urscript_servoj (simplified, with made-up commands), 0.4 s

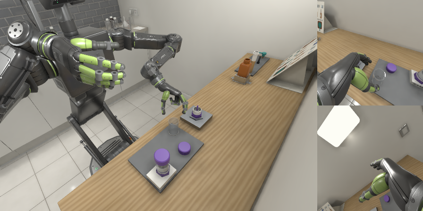R joints 82 48 -42 127 -131 81 -44, 499 -121 1314, 55 80 -22, 81 -58 -11, 96, tips 15 -12 123, 21 106 124, 4 106 125, -13 107 122, -28 104 102. L joints 79 46 -93 126 26 -80 141, 500 108 971, 38 -48 -79, -78 -63 1, 75, tips 15 -1 124, 24 -92 126, 6 -92 125, -10 -40 66, -21 -39 59. Torso joints 433. Base. Camera 801 -327 1452, -51 57 -64, 78 63 -7
right: servoj([1.4292, 0.8382, -0.7271, 2.2220, -2.2899, 1.4080, -0.7603])
right: rq_move(0)
right: set_thumb([0.015, -0.012, 0.123])
right: set_index([0.021, 0.106, 0.124])
right: set_middle([0.004, 0.106, 0.125])
right: set_ring([-0.013, 0.107, 0.122])
right: set_little([-0.028, 0.104, 0.102])
left: servoj([1.3707, 0.7947, -1.6244, 2.2047, 0.4507, -1.4015, 2.4531])
left: rq_move(55)
left: set_thumb([0.015, -0.001, 0.124])
left: set_index([0.024, -0.092, 0.126])
left: set_middle([0.006, -0.092, 0.125])
left: set_ring([-0.010, -0.040, 0.066])
left: set_little([-0.021, -0.039, 0.059])
set_torso([0.433])
set_base([0.000, 0.000, 0.0000])

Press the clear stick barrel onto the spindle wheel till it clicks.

right: servoj([1.4233, 0.8409, -0.7276, 2.2250, -2.2935, 1.4038, -0.7591])
left: servoj([1.3513, 0.7666, -1.6425, 2.1701, 0.4223, -1.3868, 2.4646])
left: rq_move(78)
left: set_thumb([0.015, -0.006, 0.124])
left: set_index([0.024, -0.088, 0.126])
left: set_middle([0.006, -0.087, 0.125])
left: set_ring([-0.010, -0.040, 0.065])
left: set_little([-0.021, -0.039, 0.060])
set_torso([0.435])
set_base([0.000, 0.000, -0.0001])
